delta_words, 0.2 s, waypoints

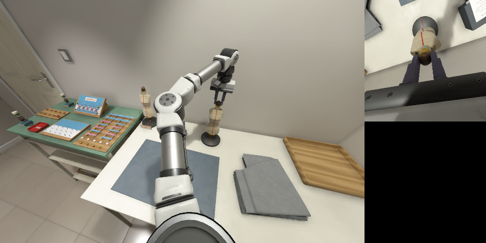R 201 351 581, 0 100 0, -93 0 37, 24. Base. Head 9 40. Camera 657, 0 65 76, 100 0 0

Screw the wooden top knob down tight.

R down 2 cw 3 close 24 B500500500
